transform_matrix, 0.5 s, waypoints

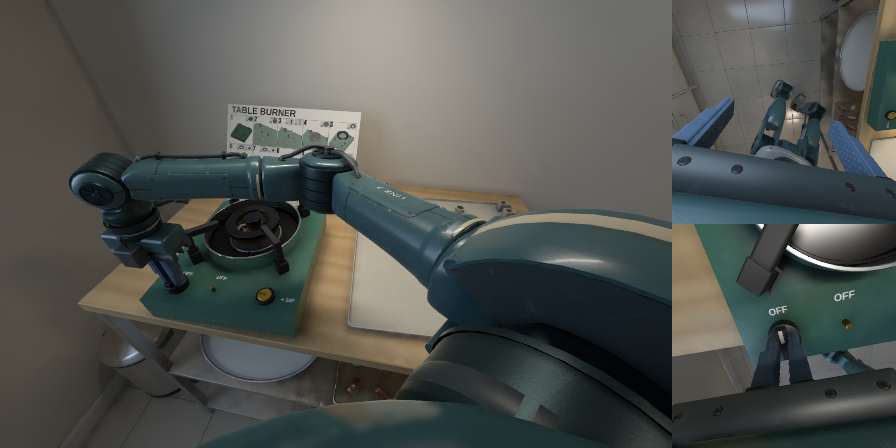R 527 -18 949, 1 0 -100, -76 -66 -1, 11. L 309 251 1210, 0 0 -100, 34 -94 0, 110. Base. Head -41 40. Camera 93 -56 1333, 58 -50 -64, -65 -76 0
right matrix: 0.656 -0.755 0.010 0.527 -0.755 -0.656 -0.001 -0.018 0.008 -0.007 -1.000 0.949; gripper: 0.011
left matrix: 0.940 0.340 0.004 0.309 0.340 -0.940 0.003 0.251 0.004 -0.002 -1.000 1.210; gripper: 0.110
base: 0.000 0.000 0.000
head: -0.713 0.697

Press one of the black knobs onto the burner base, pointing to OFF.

right matrix: 0.656 -0.755 0.010 0.527 -0.755 -0.656 -0.001 -0.018 0.008 -0.007 -1.000 0.950; gripper: 0.026
left matrix: 0.940 0.340 0.004 0.309 0.340 -0.940 0.003 0.251 0.005 -0.002 -1.000 1.210
